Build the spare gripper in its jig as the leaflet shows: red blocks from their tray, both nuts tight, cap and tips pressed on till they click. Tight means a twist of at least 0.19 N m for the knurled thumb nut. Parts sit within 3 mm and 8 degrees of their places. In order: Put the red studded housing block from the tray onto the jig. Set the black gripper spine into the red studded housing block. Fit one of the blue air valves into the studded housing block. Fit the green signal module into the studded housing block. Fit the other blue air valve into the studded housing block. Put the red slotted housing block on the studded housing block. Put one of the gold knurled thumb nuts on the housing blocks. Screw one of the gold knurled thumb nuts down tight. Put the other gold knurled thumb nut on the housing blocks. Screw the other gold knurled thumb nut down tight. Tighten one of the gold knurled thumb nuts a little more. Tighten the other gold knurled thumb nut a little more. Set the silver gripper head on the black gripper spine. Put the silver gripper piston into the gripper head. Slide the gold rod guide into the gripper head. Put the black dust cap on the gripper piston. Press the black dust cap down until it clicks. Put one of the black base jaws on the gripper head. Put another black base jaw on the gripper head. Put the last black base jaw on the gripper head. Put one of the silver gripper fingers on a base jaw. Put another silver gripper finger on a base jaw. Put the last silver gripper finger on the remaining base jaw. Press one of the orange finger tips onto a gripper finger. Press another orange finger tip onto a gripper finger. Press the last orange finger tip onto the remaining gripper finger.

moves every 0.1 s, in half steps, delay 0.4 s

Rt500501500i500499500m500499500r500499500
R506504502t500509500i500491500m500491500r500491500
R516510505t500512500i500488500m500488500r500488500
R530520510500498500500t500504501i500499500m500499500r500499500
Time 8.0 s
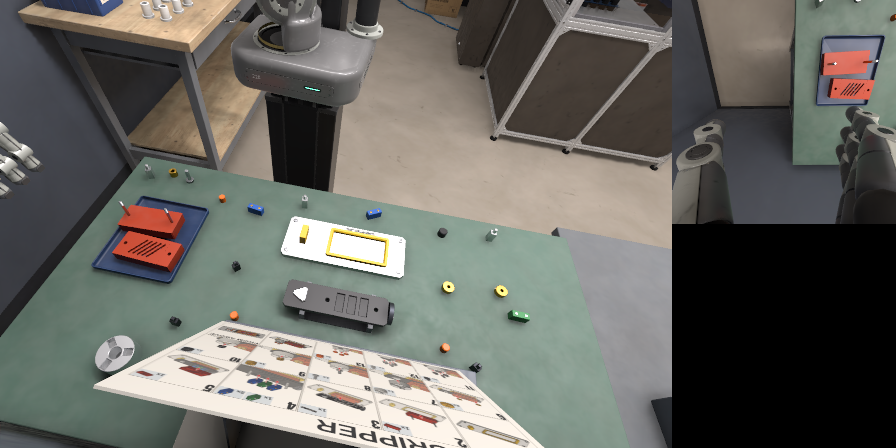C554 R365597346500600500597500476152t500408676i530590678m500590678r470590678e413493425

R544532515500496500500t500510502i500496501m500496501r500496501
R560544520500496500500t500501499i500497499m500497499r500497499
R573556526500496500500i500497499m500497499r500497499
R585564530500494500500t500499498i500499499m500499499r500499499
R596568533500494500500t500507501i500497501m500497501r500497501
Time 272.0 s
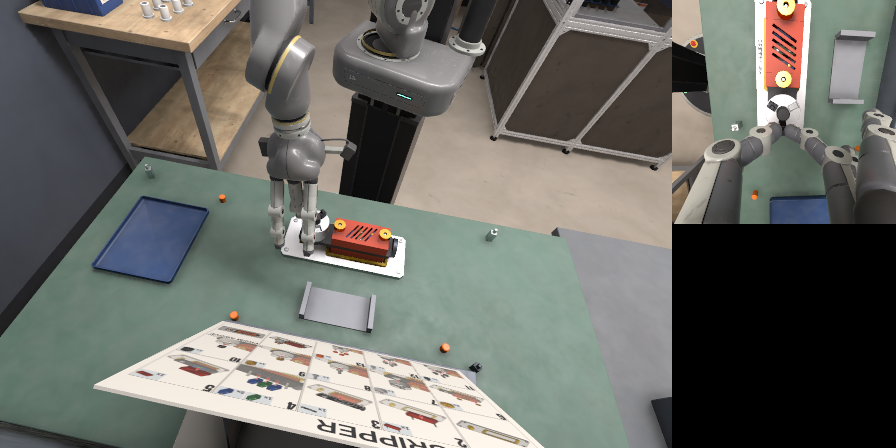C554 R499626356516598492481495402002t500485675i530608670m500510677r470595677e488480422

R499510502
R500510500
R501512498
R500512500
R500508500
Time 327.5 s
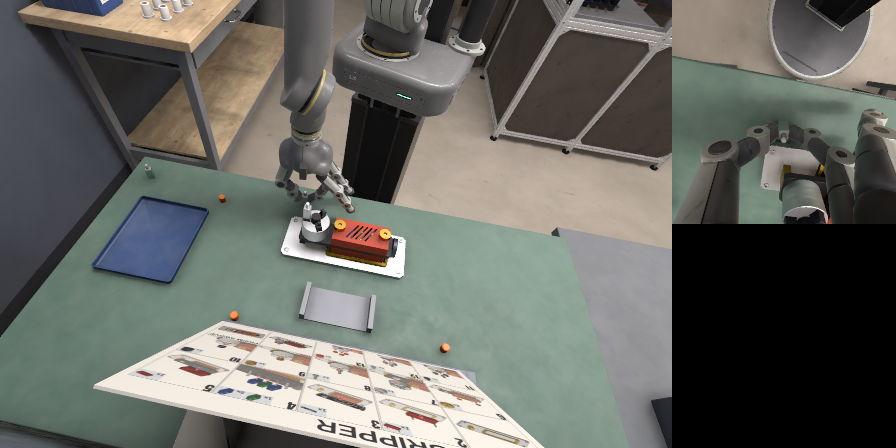C554 R498643380500600500600500498008t500482675i530604673m500514677r470607670e503479404

R521406426501476496500
R522414424501474496500r500496502
R520434430501476496500
R516460442501480496500
R511488456501486496500
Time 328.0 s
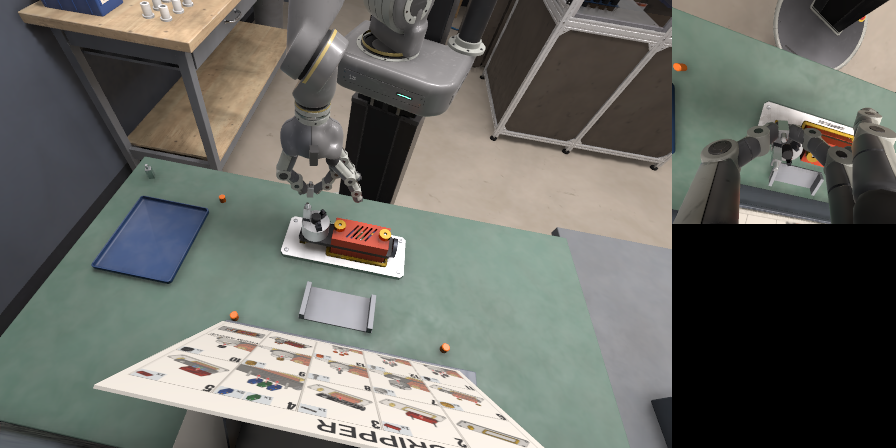C554 R502620365501600501599499514008t500482675i530603673m500514677r470597675e509470421

R509512469500490497500
R505528481498494499500
R503538492
R501536498
R500526500500500500500
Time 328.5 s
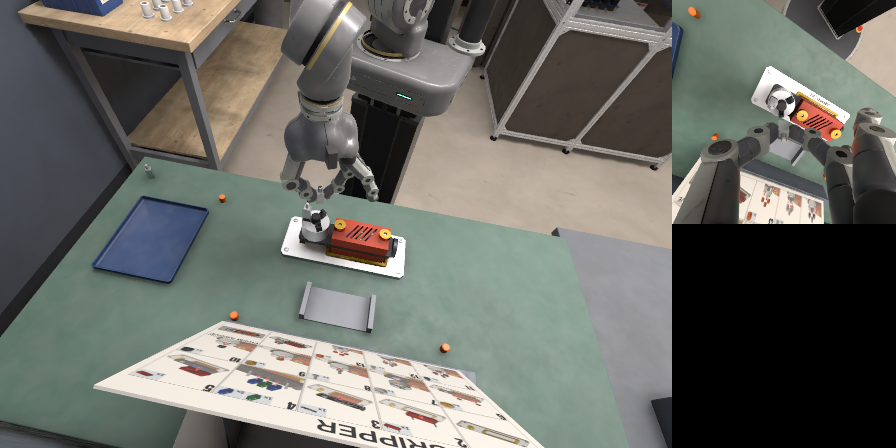C554 R506612351504600502595496531008t500482675i530603673m500514677r470594676e508471418

R500514500
R500506500
hold
hold
hold
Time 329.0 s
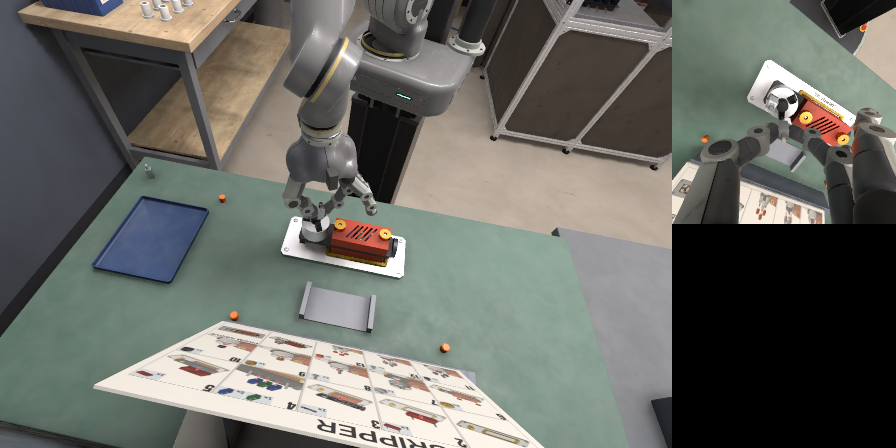C554 R506620350504600502595495531008t500482675i530603673m500514677r470594677e503475412

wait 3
R499502502
R497506500
R497510500501500498500
R499512502500498497500
R499510502
R502510501
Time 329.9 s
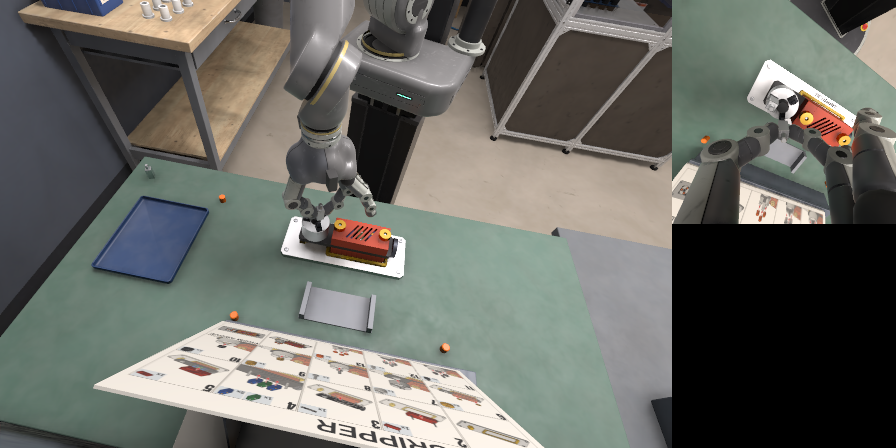C554 R506621350504600502595495532008t500482675i530603673m500514677r470594677e503475412

R500512500
R500512500
R500510500
R500510500
R500510500
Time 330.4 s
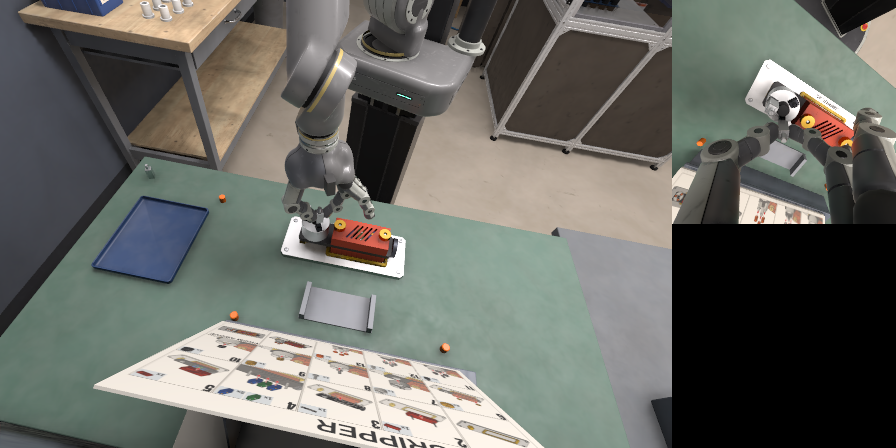C554 R506624350506600502594494532008t500482675i530603673m500514677r470594677e501477410

R500510500
R500508500
hold
hold
Rt500509497i500504498m500484493
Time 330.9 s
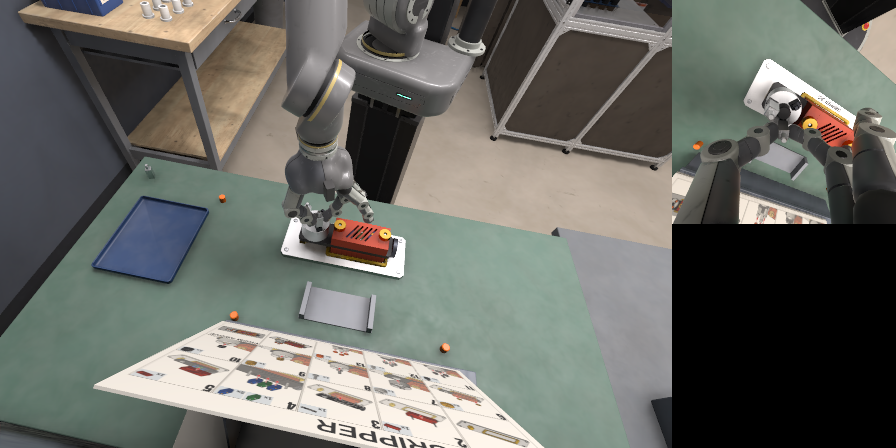C554 R506627350506600502594494532008t500482675i530603673m500514677r470594677e500478408

Rt500503499i500501499m500494498
Rt500499500i500501500m500501500
R500500500t500498500i500499501m500502500
R500492500t500497500i500496503m500503500
R499482502t500496500m500504500
R500468503t500493500i500510493m500507500r500515492
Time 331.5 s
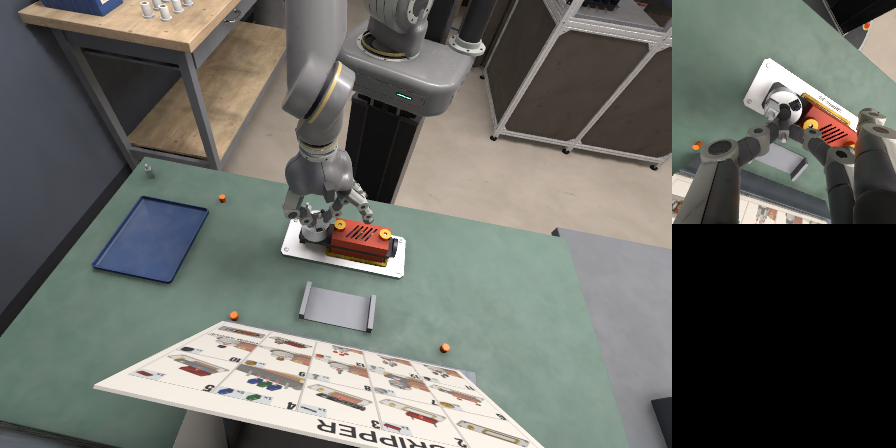C554 R506627350505600502594494532010t500482675i530604673m500515677r470594677e500479408

R499456502501502498500t500495500i500510493r500520489
R489452504501510498500i500518487r500523485
R476454509500520500500t500499501i500513491m500502501r500516489
R458462519502534501500r500511491
R445474526502546501500i500513489r500507495
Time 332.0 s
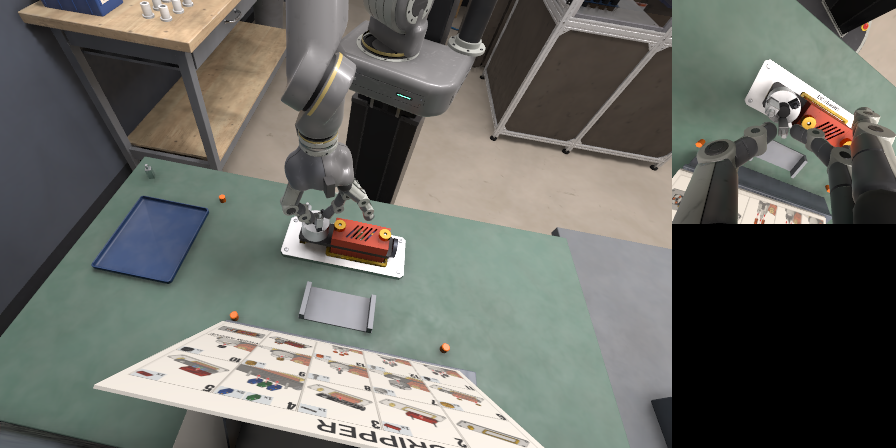C554 R506622351506600502594494532021t500476675i530604673m500521677r470601673e502475413

R429492531500560500500
R414508538500572500500r500504497
R402522543502582501500r500502498
R395530546500586503500
R394532547500588503500
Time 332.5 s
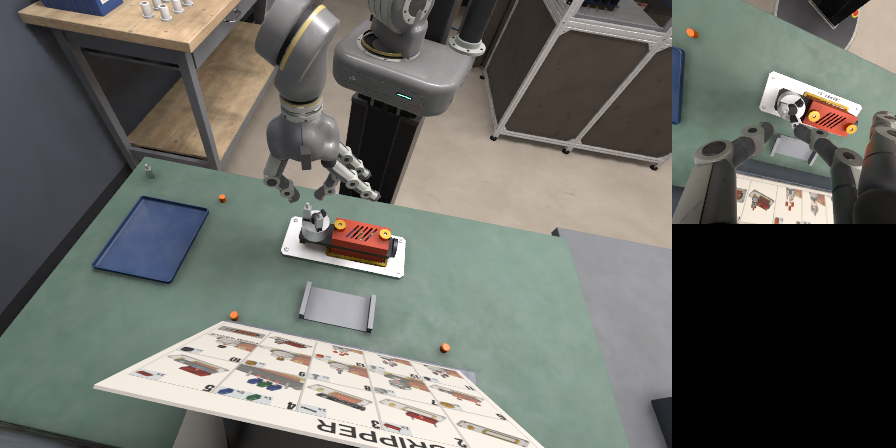C554 R495612355505600500600495502026t500474676i530620661m500524678r470622659e506471422

R394530547502588501500r500503497
R395532546503588502500
R394532547503588502500
R394532547502588504500
R394532547502588504500
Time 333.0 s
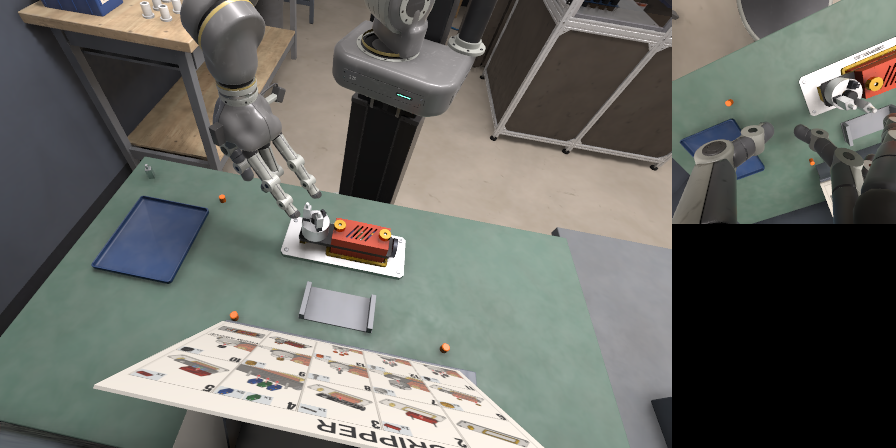C554 R468619368504600497570495429026t500474676i530624657m500524678r470622660e498474423

R395532546502588501500r500503497
R393532545502588501500
R393532545502588501500
R396530544502586501500
R403528542502582501500
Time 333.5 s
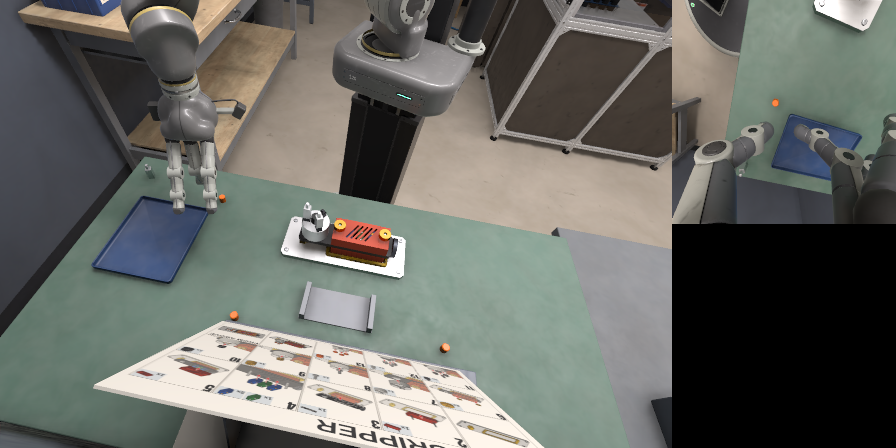C554 R438628381501600497492498400026t500474676i530624657m500524678r470623659e486482419

R411528538502574501500
R427522530502560501500
R442518524502548501500
R458512516500534500500
R474508511499522502500
